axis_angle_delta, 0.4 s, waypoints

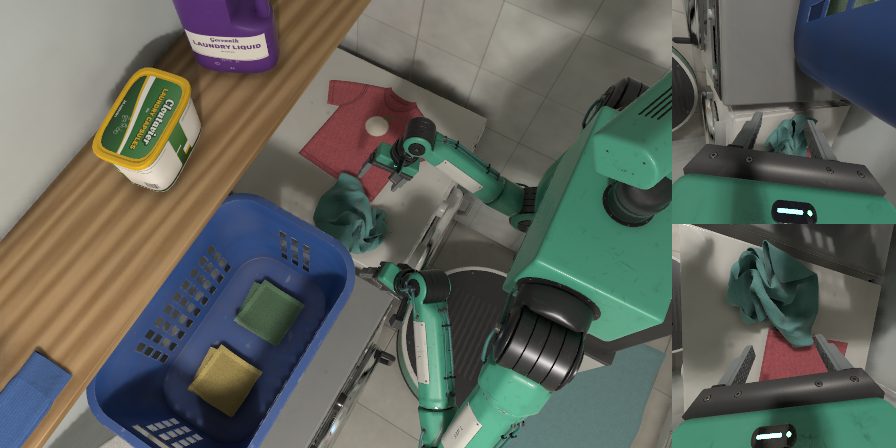R 506 -76 126, 32 28 -91, 89 23 38, 89. L 386 168 116, 58 -1 -82, 82 -1 58, 63. Base. Camera 279 513 1403, 19 -31 -93, -87 -49 -2

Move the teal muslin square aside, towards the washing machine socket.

right position: -0.2 3.9 -2.4; rotation: 0.40 0.74 -0.54 12.8
left position: 0.0 0.0 0.0
base: 0.0 0.0 0.0
